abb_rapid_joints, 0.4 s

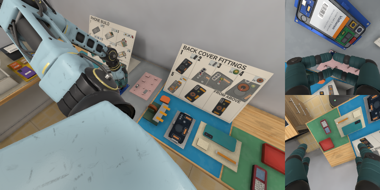R joints 106 31 -91 74 -79 101 134, 545 -164 332, 0 0 -100, 0 100 0, 112, tips 19 -66 131, 19 66 131, -19 66 131, -19 -66 131. L joints 34 120 -84 115 -63 30 34, 244 519 73, 19 -12 -97, 54 84 1, 0, tips 19 8 109, 19 -8 109, -19 -6 108, -19 6 108. Torso joints 737. Base. Head 58 55. Camera 91 63 624, 30 48 -82, 85 -53 0
T_ROB_R: MoveAbsJ [105.8,31.0,-90.7,74.2,-78.8,100.8,134.2], vmax, fine, tool0;
T_ROB_R: g_MoveTo 111.7;
T_ROB_R: Set_thumb [18.6,-65.9,131.2];
T_ROB_R: Set_index [18.6,65.7,131.2];
T_ROB_R: Set_middle [-18.6,65.7,131.2];
T_ROB_R: Set_ring [-18.6,-65.7,131.2];
T_ROB_L: MoveAbsJ [33.5,120.5,-84.0,114.8,-63.4,30.1,34.5], vmax, fine, tool0;
T_ROB_L: g_MoveTo 0.4;
T_ROB_L: Set_thumb [18.5,8.1,109.0];
T_ROB_L: Set_index [18.6,-8.4,109.1];
T_ROB_L: Set_middle [-18.6,-6.3,108.2];
T_ROB_L: Set_ring [-18.6,6.4,108.2];
Set_torso [737.1];
Set_base [0.0,0.0,0.0];
Set_head [58.0,55.1];

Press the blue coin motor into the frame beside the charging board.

T_ROB_R: MoveAbsJ [105.9,30.8,-90.7,74.0,-78.8,100.8,134.1], vmax, fine, tool0;
T_ROB_L: MoveAbsJ [41.8,126.3,-99.2,119.4,-62.9,32.5,-2.7], vmax, fine, tool0;
T_ROB_L: g_MoveTo 0.0;
T_ROB_L: Set_thumb [18.5,5.5,107.4];
T_ROB_L: Set_index [18.6,-4.8,106.6];
T_ROB_L: Set_middle [-18.6,-4.3,106.9];
T_ROB_L: Set_ring [-18.6,4.4,106.9];
Set_torso [736.1];
Set_base [-0.1,0.0,0.0];
